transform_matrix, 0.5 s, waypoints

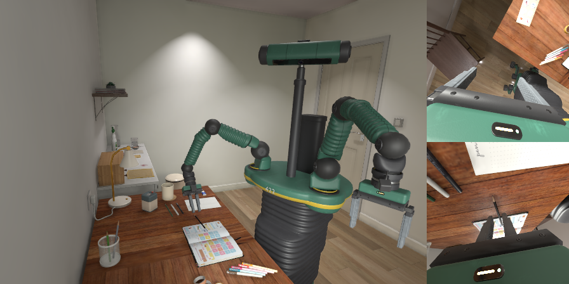R 420 -340 50, 18 63 -76, -96 27 0, 24. L 377 496 328, 0 0 -100, 0 -100 0, 110. Base. Camera 1140 665 724, -62 -75 -22, -77 64 2
right matrix: -0.202 -0.963 0.180 0.420 -0.729 0.271 0.629 -0.340 -0.654 -0.004 -0.756 0.050; gripper: 0.024
left matrix: 1.000 0.000 -0.002 0.377 0.000 -1.000 -0.001 0.496 -0.002 0.001 -1.000 0.328; gripper: 0.110
base: 0.000 0.000 0.000

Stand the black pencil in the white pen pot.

right matrix: -0.208 -0.962 0.175 0.421 -0.732 0.271 0.625 -0.337 -0.649 0.002 -0.761 0.016
left matrix: 1.000 0.000 -0.002 0.377 0.000 -1.000 0.000 0.496 -0.002 0.000 -1.000 0.328
